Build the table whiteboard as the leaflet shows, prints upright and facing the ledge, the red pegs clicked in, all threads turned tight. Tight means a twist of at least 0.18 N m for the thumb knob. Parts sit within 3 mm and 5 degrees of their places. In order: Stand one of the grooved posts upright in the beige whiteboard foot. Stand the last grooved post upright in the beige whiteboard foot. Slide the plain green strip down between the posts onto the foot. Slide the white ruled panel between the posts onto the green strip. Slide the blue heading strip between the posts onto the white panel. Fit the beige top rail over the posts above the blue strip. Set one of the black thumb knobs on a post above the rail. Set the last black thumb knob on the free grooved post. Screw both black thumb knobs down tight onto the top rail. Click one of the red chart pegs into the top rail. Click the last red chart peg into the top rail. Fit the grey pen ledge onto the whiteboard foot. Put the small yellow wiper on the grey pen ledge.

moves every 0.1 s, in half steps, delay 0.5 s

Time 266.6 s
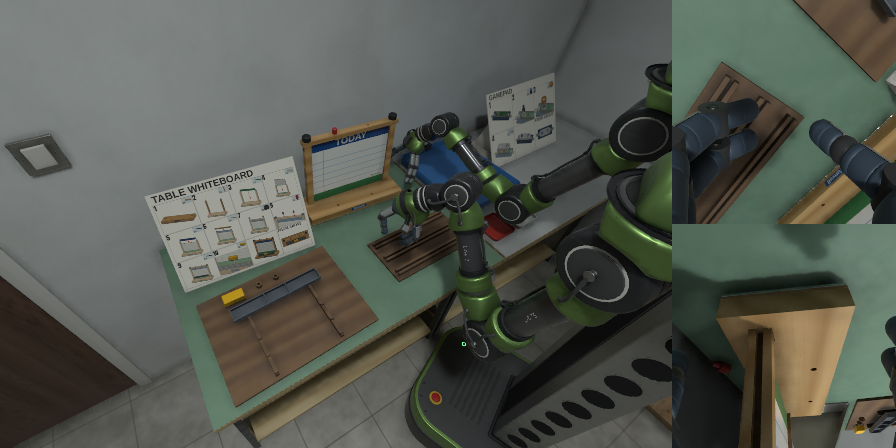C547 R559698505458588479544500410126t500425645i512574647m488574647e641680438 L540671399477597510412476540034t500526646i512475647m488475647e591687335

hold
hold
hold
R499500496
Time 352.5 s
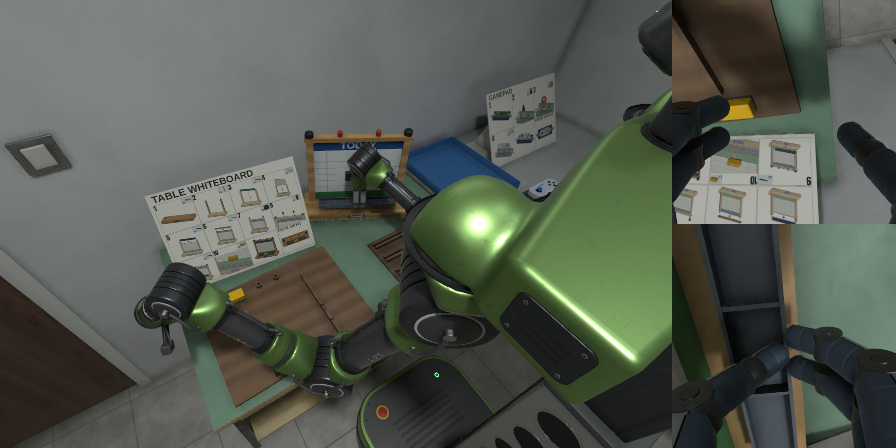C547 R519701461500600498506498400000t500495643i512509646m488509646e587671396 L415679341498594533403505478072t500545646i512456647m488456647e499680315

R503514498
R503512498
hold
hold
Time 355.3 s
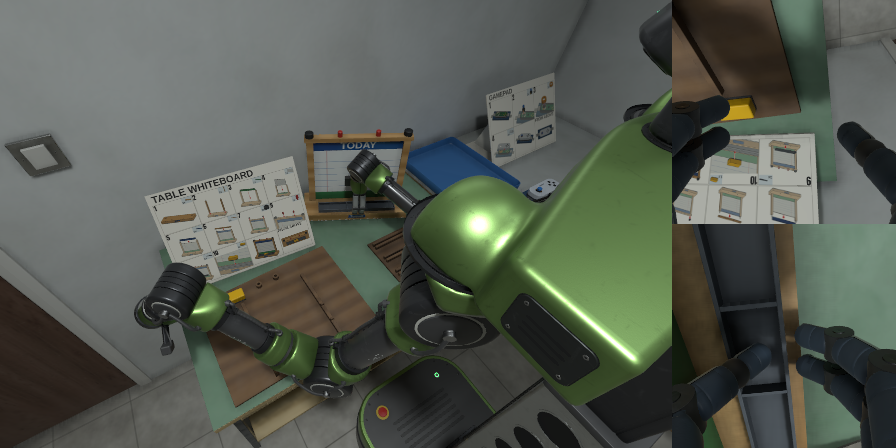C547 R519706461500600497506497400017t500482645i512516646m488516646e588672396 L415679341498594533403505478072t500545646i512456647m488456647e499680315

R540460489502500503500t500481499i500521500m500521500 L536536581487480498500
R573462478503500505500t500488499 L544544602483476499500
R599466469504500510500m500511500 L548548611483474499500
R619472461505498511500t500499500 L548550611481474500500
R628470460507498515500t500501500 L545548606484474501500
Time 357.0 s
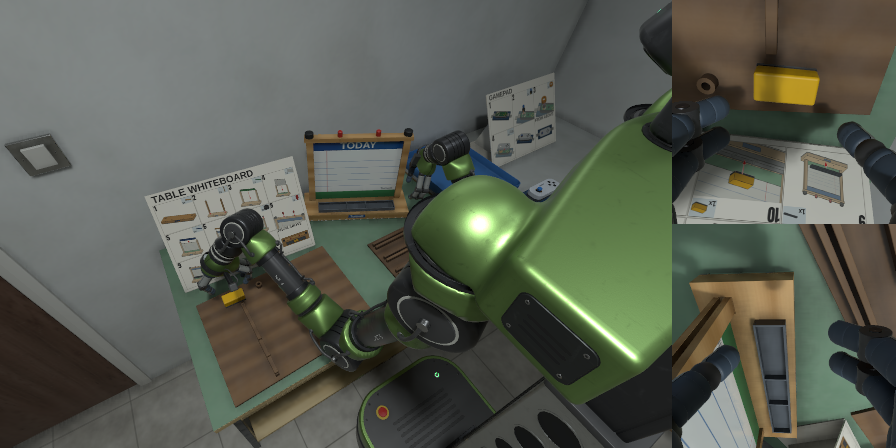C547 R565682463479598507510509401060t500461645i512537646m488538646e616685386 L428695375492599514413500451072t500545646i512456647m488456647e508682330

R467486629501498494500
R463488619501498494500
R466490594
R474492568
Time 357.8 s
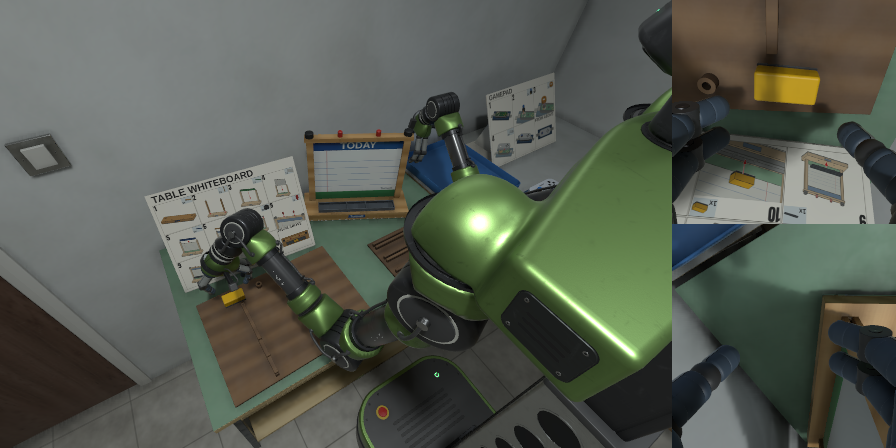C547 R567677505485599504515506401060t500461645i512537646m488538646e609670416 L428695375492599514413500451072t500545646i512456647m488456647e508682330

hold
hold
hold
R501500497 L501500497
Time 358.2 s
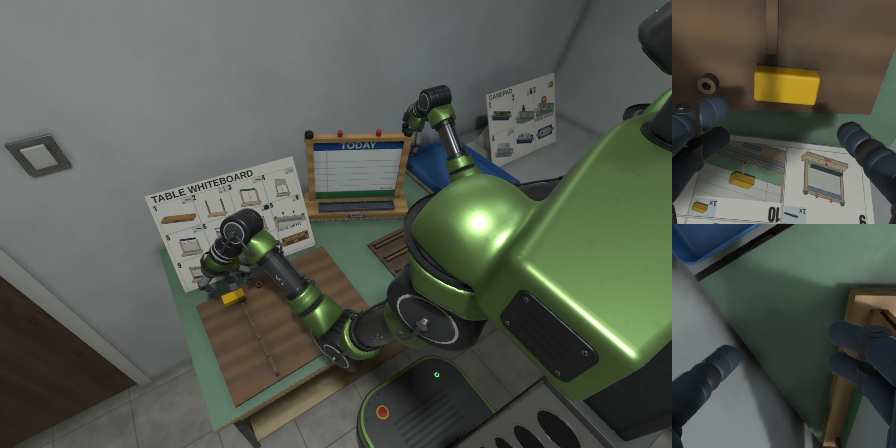C547 R564677512486599504515506401060t500461645i512537646m488538646e606664423 L428695375492599514413500451072t500545646i512456647m488456647e508682330

hold
hold
R501498497
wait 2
L500514500
L500530500
L501548497499500498500
L501558497
L501556497
L502550499
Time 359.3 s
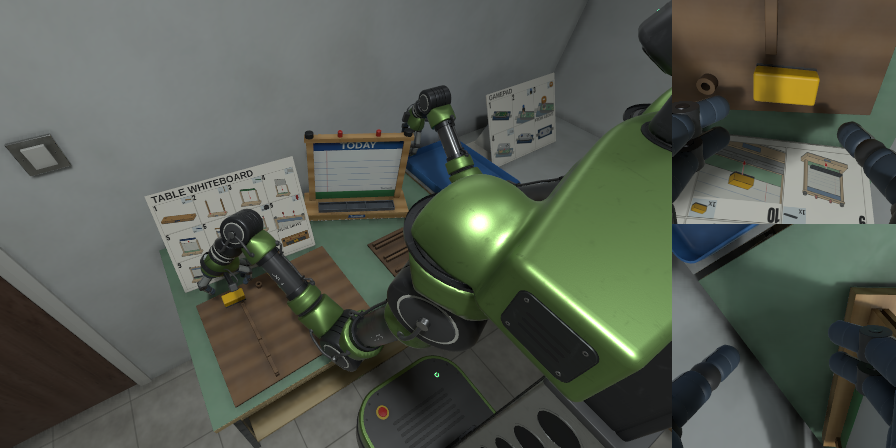C547 R564677512486599504515506401060t500461645i512537646m488538646e606664422 L428696375492599514413500451072t500545646i512456647m488456647e508682330

L502536499
L502526499
L502514499
hold
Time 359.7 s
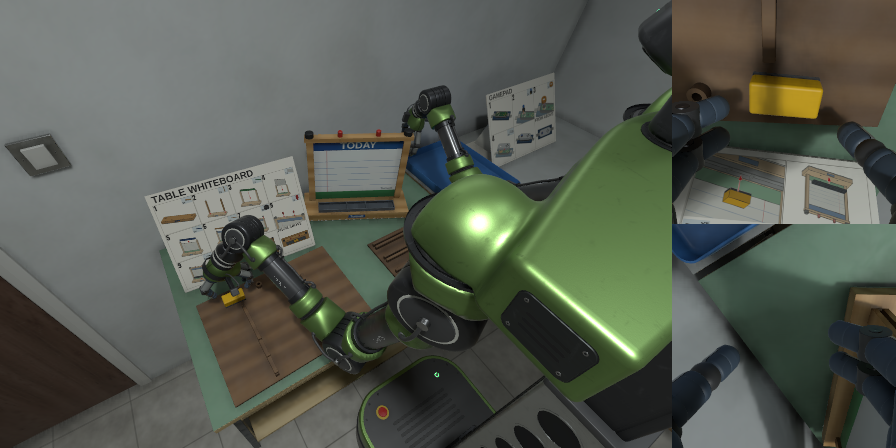C547 R564677512486599504515506401060t500461645i512537646m488538646e606664422 L428702375493599513413500451072t500545646i512456647m488456647e510683328

hold
Lt500496500i500504500m500504500
Lt500495500i500505500m500505500
Li500505500m500505500
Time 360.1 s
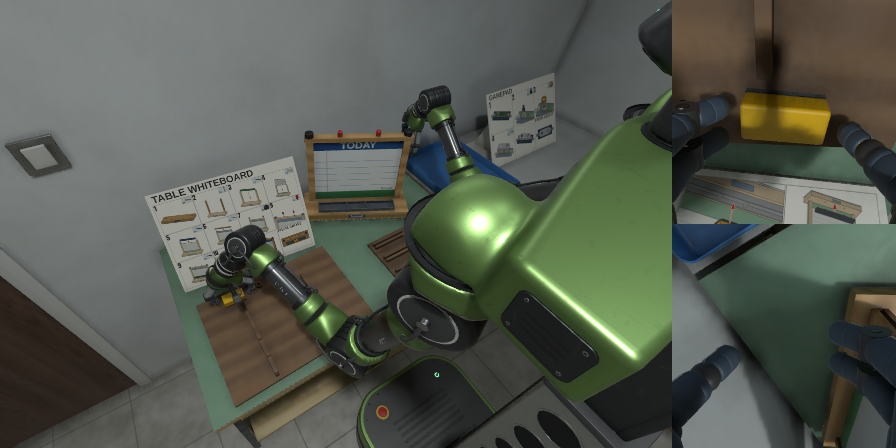C547 R564677512486599504515506401060t500461645i512537646m488538646e606664422 L428710375493599513413500451072t500545646i512456647m488456647e512683327

Lt500495500i500505500m500505500
Lt500495500i500505500m500505500
Lt500495500i500505500m500505500
Lt500495500i500505500m500505500
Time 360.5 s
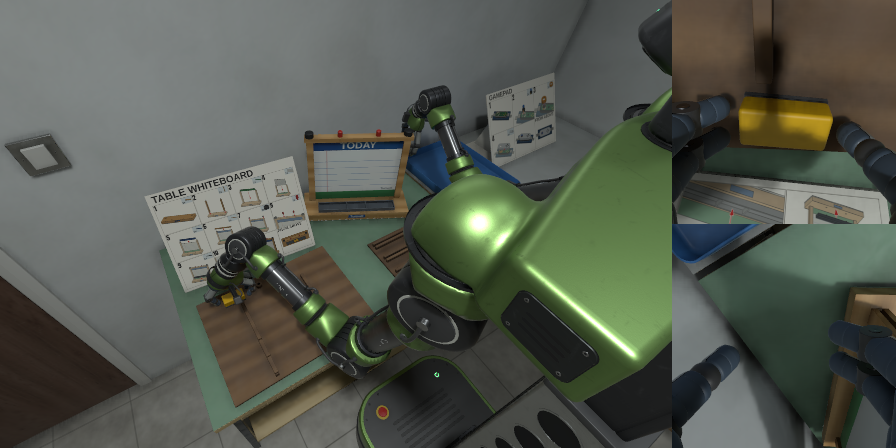C547 R564677512486599504515506401060t500461645i512537646m488538646e606664422 L428711375493599513413500451069t500544646i512458647m488457647e512684327

Lt500498500i500501500m500501500
Lt500494499i500504500m500504500
Lt500489498i500507499m500507499
Lt500488498i500509499m500509499
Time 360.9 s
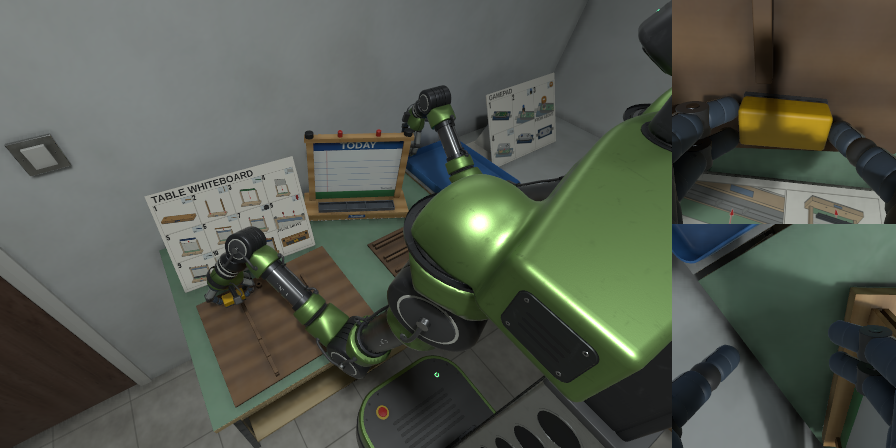C547 R564677512486599504515506401060t500461645i512537646m488538646e606664422 L428711375493599513413500451058t500538646i512463647m488463647e512684327

L502494499t500488498i500510499m500510499
L502484499i500510498
L502468499
L502456499m500510498
L502450499
L500454500
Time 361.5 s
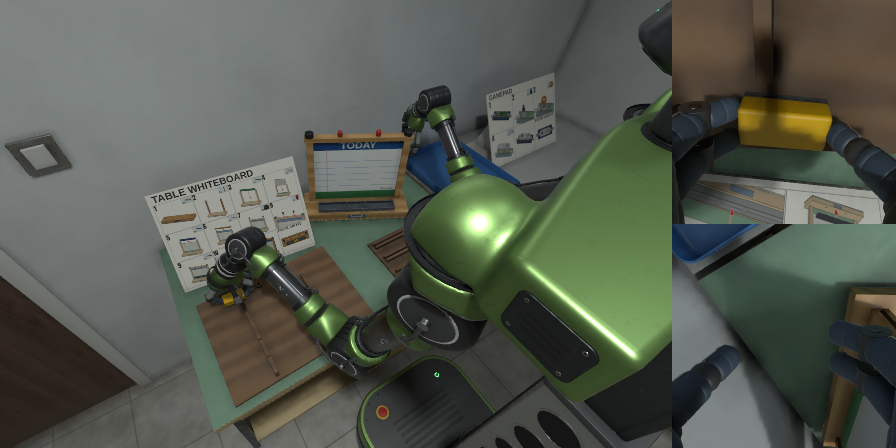C547 R564677512486599504515506401060t500461645i512537646m488538646e606664422 L428711375493599513413500451055t500536645i512464647m488464647e512684327

L499466498
hold
hold
hold
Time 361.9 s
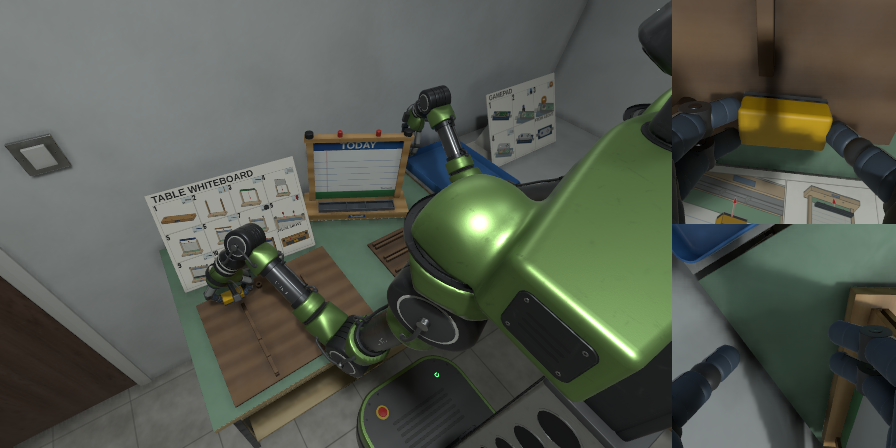C547 R564677512486599504515506401060t500461645i512537646m488538646e606664422 L428707375493599513413500451055t500536645i512464647m488464647e512683327

L502498499
hold
L508496505
L517492516503504501500
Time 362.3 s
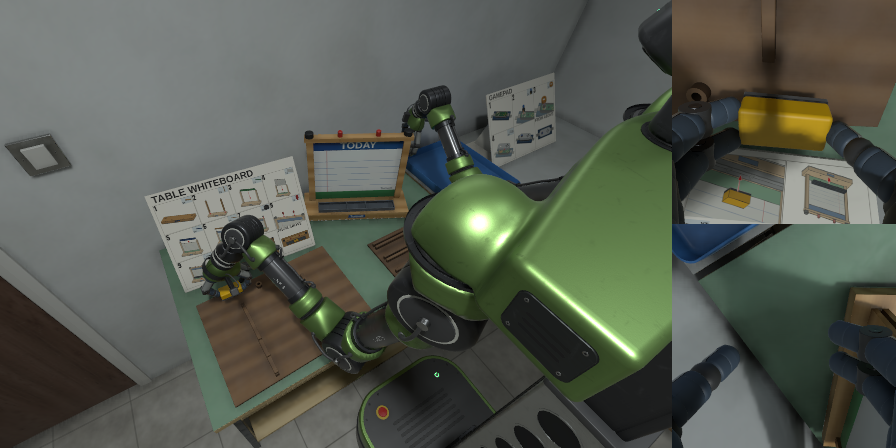C547 R564677512486599504515506401060t500461645i512537646m488538646e606664422 L428701375493599513413500451055t500536645i512464646m488464647e510682329

L534486533507508500500
L554480553510512501500
L574478567512514500500
L591478578512516500500
L599482580510514501500
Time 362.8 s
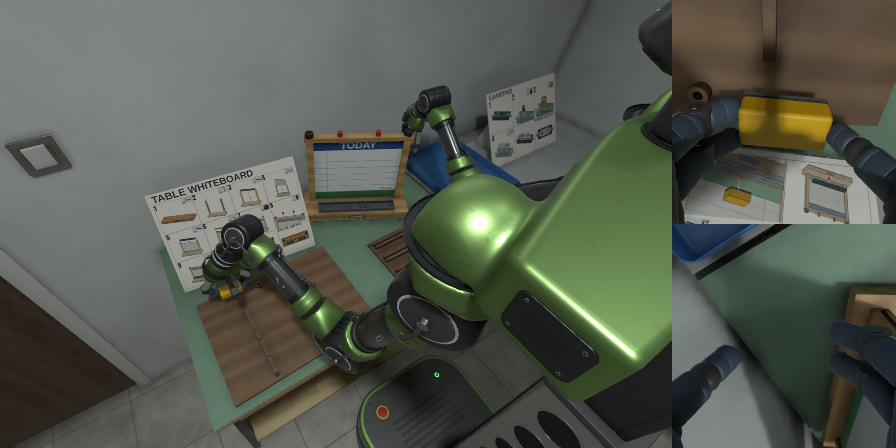C547 R564677512486599504515506401060t500461645i512537646m488538646e606664422 L428700376493599513413500451055t500536645i512464646m488464647e510682329

L603486582509514499500
L603490579507512500500
L605492578506512499500
L605494578504510500500
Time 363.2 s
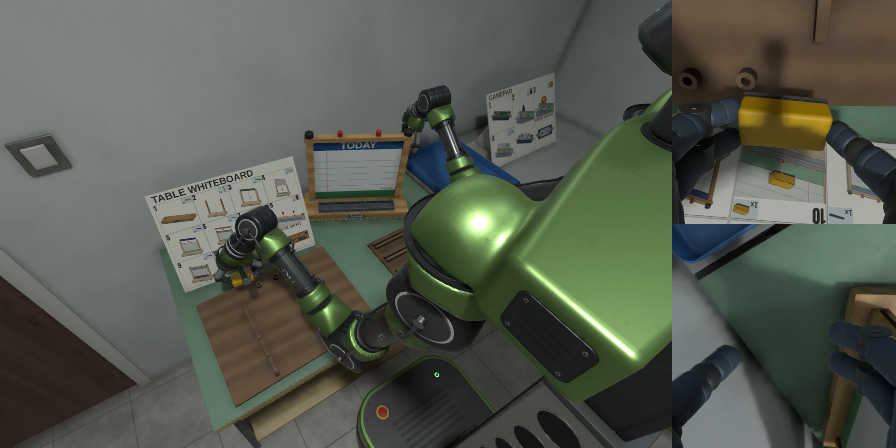C547 R564677512486599504515506401060t500461645i512537646m488538646e606664422 L437698385493598519410502457055t500536645i512464646m488464647e512683330

L606494580504510500500
L604494581504510500500
L604494581504510500500
L603492582502510499500
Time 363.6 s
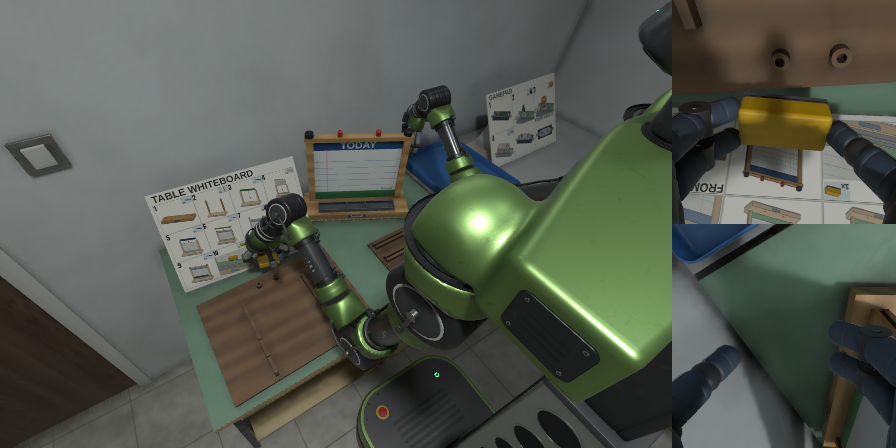C547 R564677512486599504515506401060t500461645i512537646m488538646e606664422 L454695399494597524407503464055t500536645i512464646m488464647e518684332

L599492584500512500500
L595490589500512500500
L593488593498514501500
L589488598496514500500
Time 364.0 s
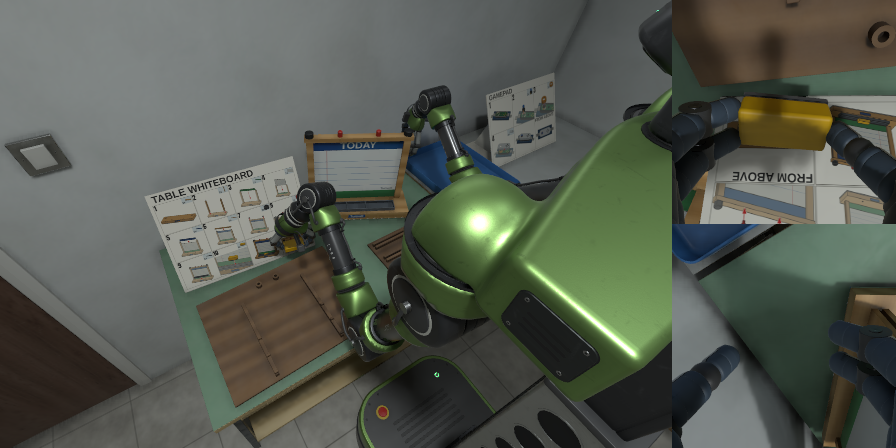C547 R564677512486599504515506401060t500461645i512537646m488538646e606664422 L471695412495596526405504469055t500536645i512464646m488464647e523684335

L586490600494516501500
L582494602493516500500
L580498603491516501500
L582504602491514501500
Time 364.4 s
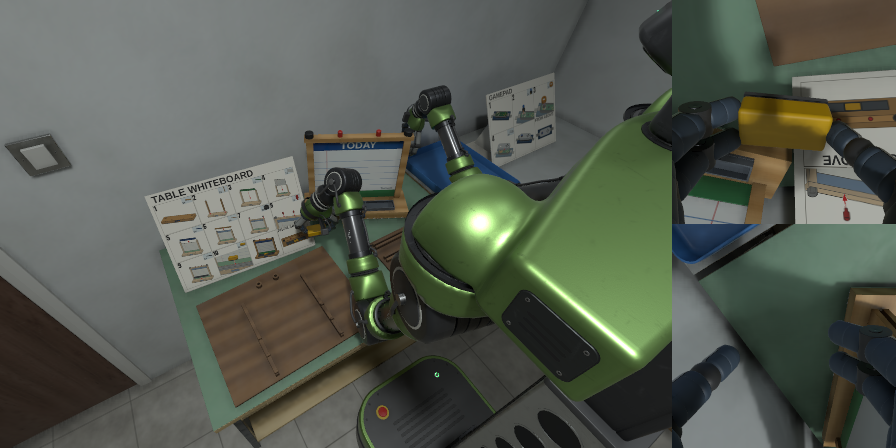C547 R564677512486599504515506401060t500461645i512537646m488538646e606664422 L488693427497596527403503476055t500536645i512464646m488464647e526682342

L582510598489512502500
L574518586492510503500
L561524568494508501500
L543526546496506500500
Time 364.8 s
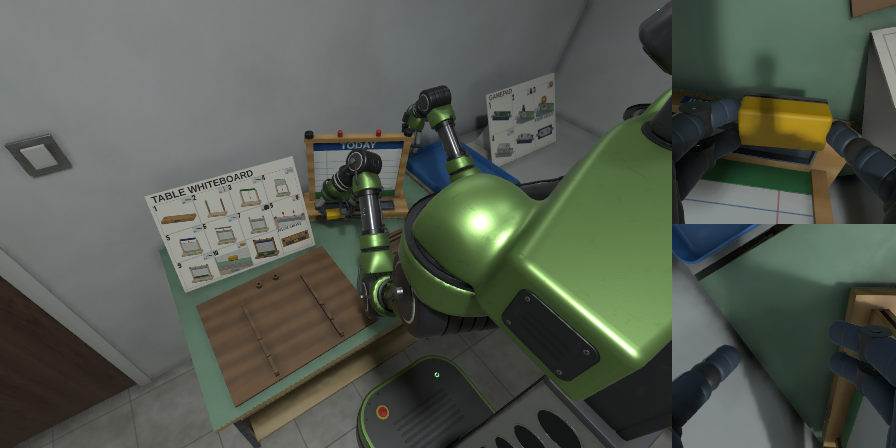C547 R564677512486599504515506401060t500461645i512537646m488538646e606664422 L502692444498597523401502484055t500536645i512464646m488464647e530676355

L525522525
L510516508
hold
hold
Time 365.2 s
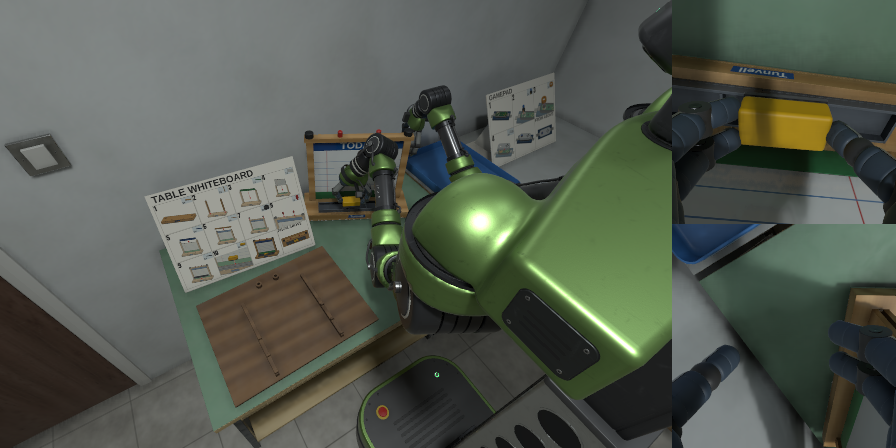C547 R564677512486599504515506401060t500461645i512537646m488538646e606664422 L515695460498599517400500491055t500536645i512464646m488464647e535667369

hold
hold
hold
hold
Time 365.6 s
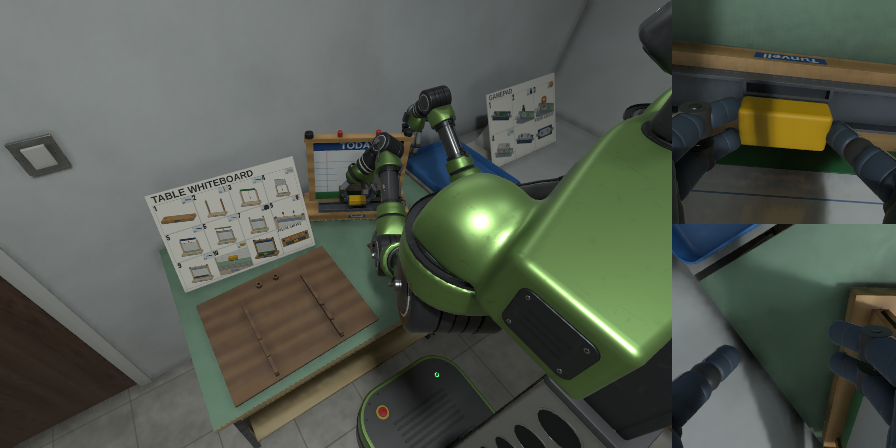C547 R564677512486599504515506401060t500461645i512537646m488538646e606664422 L519699465499599515400500493055t500536645i512464646m488464647e537662374

L498498497
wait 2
L498500497
hold
L496504498
L496506498
L498510497
L498512497
L500512496
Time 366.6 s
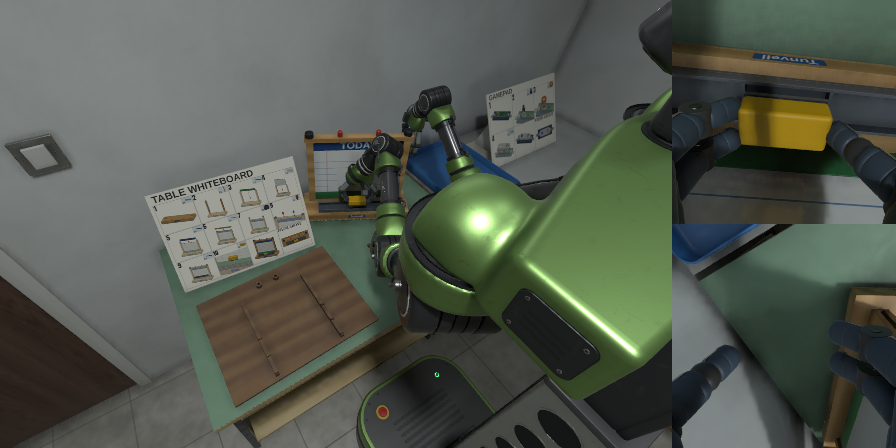C547 R564677512486599504515506401060t500461645i512537646m488538646e606664422 L519699465499599515400500493055t500536645i512464646m488464647e537663373

L499510498
L499506498
hold
hold
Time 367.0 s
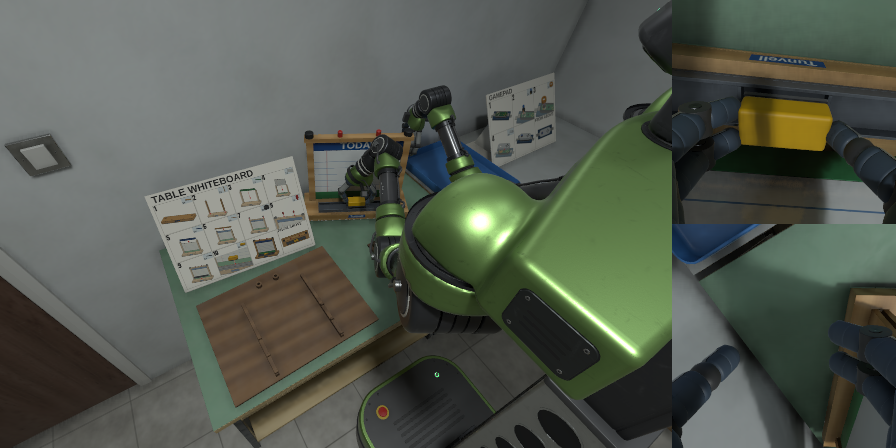C547 R564677512486599504515506401060t500461645i512537646m488538646e606664422 L519700465499599515400500493055t500536645i512464646m488464647e537663373

hold
L501500497
L502502496
L503504498
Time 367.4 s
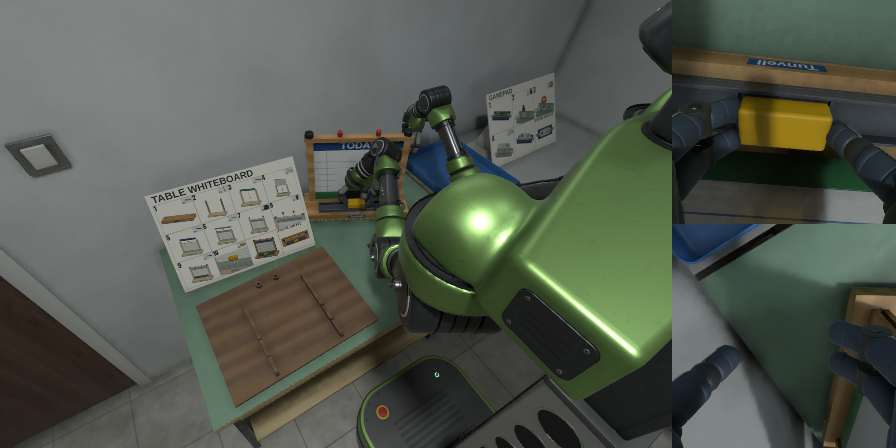C547 R564677512486599504515506401060t500461645i512537646m488538646e606664422 L519702465499599515400500493055t500536645i512464646m488464647e537663373

L503504498t500492499i500507499m500507499
Lt500497500i500502500m500502500
Lt500501500i500499500m500499500
Lt500502500i500498500m500498500
Lt500503500i500497500m500497500
Lt500504500i500496500m500496500
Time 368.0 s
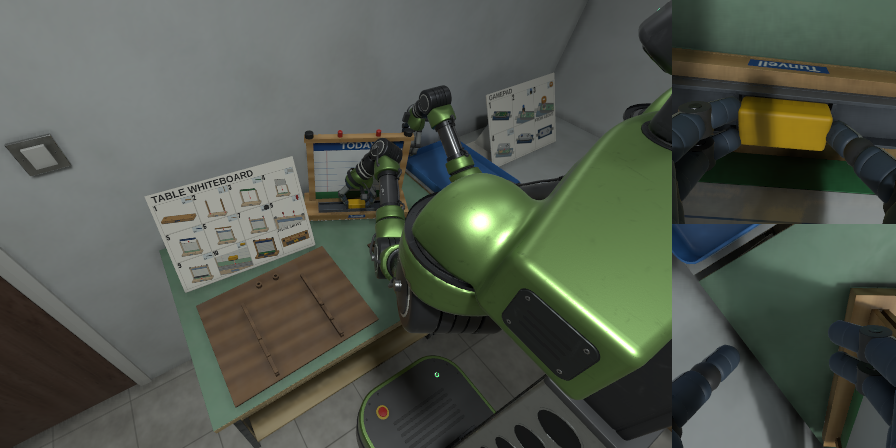C547 R564677512486599504515506401060t500461645i512537646m488538646e606664422 L519703465499599515400500493055t500536645i512464646m488464647e537663372

Lt500507500i500493500m500493500
hold
hold
hold
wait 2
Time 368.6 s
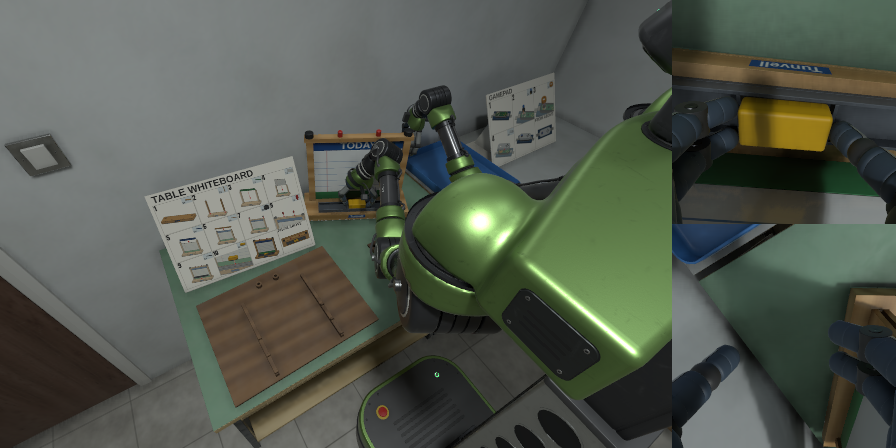C547 R564677512486599504515506401060t500461645i512537646m488538646e606664422 L519703465499599515400500493062t500540646i512461647m488461647e537663372

L499492498
L498482497503500501500t500503500i500496500m500496500
L499462491506500501500
L498446482508500502500t500503500i500497500m500497500
L496430467517502504500
L494422452523502507500
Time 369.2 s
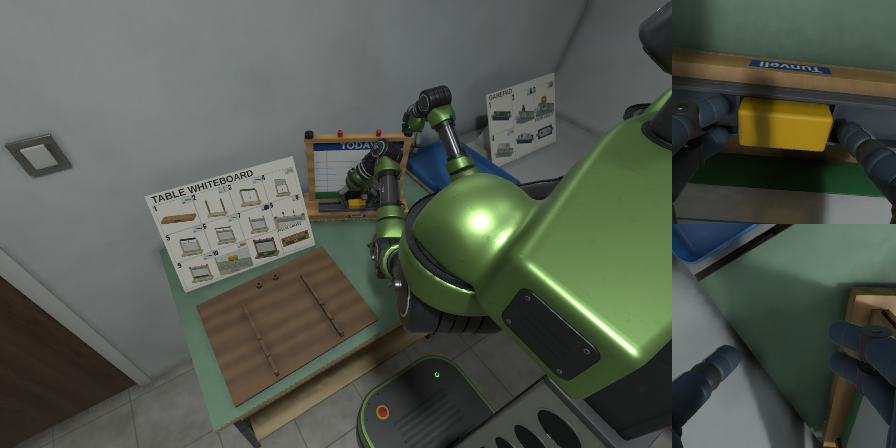C547 R564677512486599504515506401060t500461645i512537646m488538646e606664422 L519703465499599515400500493073t500546646i512456647m488456647e537663372

L493420439530502510500
L493422436531500509500
L492436446529500508500
L495452461520500506500
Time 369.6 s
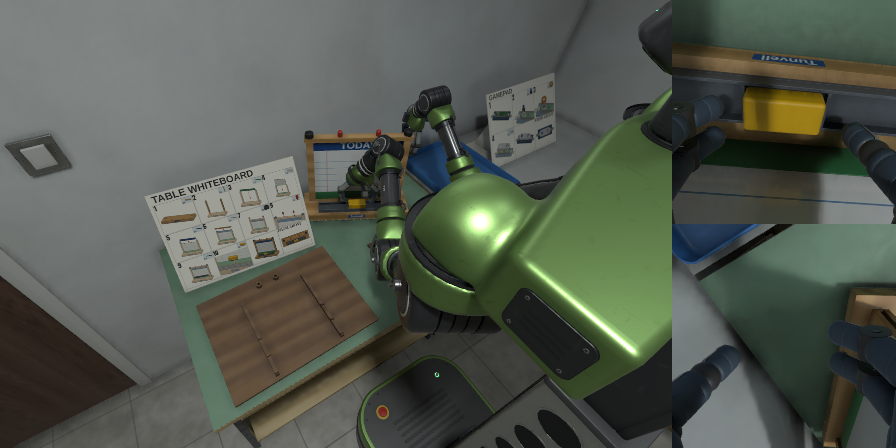C547 R564677512486599504515506401060t500461645i512537646m488538646e606664422 L519697464498598518400499493079t500549646i512452647m488452647e537664372

L497472476512500504500
hold
hold
hold
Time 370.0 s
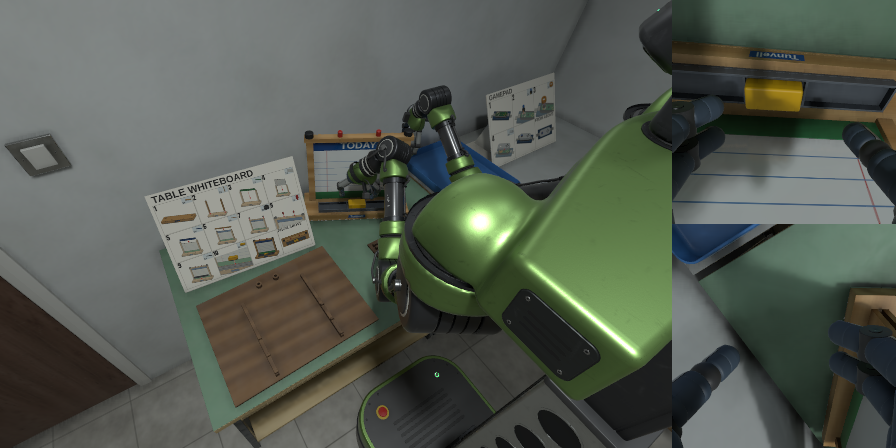C547 R564677512486599504515506401060t500461645i512537646m488538646e606664422 L518684455494594534400496493079t500549646i512452647m488452647e538672362

hold
R510496501
R525494506
R543488513
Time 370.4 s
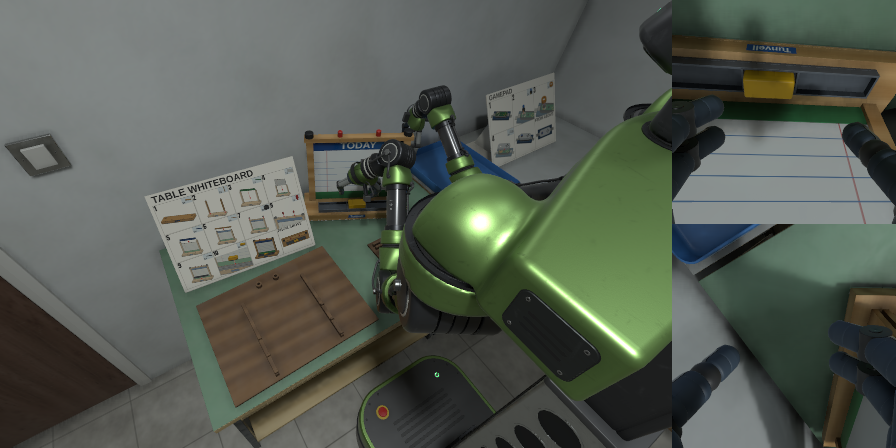C547 R564677512486599504515506401060t500461645i512537646m488538646e606664422 L517679452491591541400494493079t500549646i512452647m488452647e538675356

R558486518
R557484516
R548488513
R528490506
hold
